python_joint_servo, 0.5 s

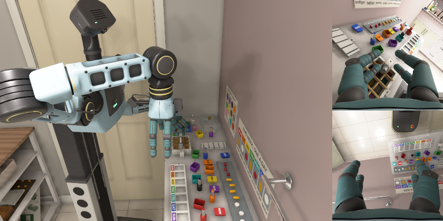R joints -3 122 23 118 -53 91 126, 364 -305 456, 0 0 -100, 0 100 0, 112, tips 19 -66 131, 19 66 131, -19 66 131, -19 -66 131. L joints -25 4 29 112 76 -82 30, 361 248 118, 50 -71 -48, -63 -69 36, 29, tips 18 23 131, 19 -22 131, -19 -22 131, -19 22 131. Torso joints 865. Base. Camera 468 -841 831, -15 87 -46, 99 14 -5
right.servo_j([-0.045, 2.126, 0.407, 2.058, -0.922, 1.584, 2.194])
right.gripper.move(0.112)
right.move_thumb(0.019, -0.066, 0.131)
right.move_index(0.019, 0.066, 0.131)
right.move_middle(-0.019, 0.066, 0.131)
right.move_ring(-0.019, -0.066, 0.131)
left.servo_j([-0.439, 0.070, 0.513, 1.953, 1.323, -1.431, 0.524])
left.gripper.move(0.029)
left.move_thumb(0.018, 0.023, 0.131)
left.move_index(0.019, -0.022, 0.131)
left.move_middle(-0.019, -0.022, 0.131)
left.move_ring(-0.019, 0.022, 0.131)
torso.move(0.865)
base.move(0.000, 0.000, 0.000)

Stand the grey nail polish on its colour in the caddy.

left.servo_j([-0.389, 0.089, 0.563, 1.771, 1.476, -1.487, 0.426])
left.move_thumb(0.018, 0.023, 0.130)
left.move_middle(-0.019, -0.023, 0.131)
left.move_ring(-0.019, 0.023, 0.131)
